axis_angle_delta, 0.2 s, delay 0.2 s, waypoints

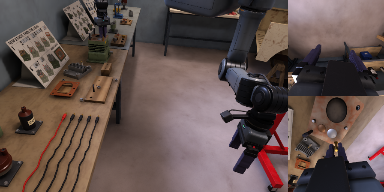R 41 -658 199, 0 0 -100, -99 17 0, 16. L 361 441 193, 13 -4 -99, 87 48 9, 94. Base. Camera 880 488 673, -63 -54 -57, -69 72 8

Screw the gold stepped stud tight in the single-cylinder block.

right position: 0.0 0.0 0.0; rotation: 0.00 0.00 1.00 29.0
left position: 0.0 0.0 0.0
base: 0.0 0.0 0.0
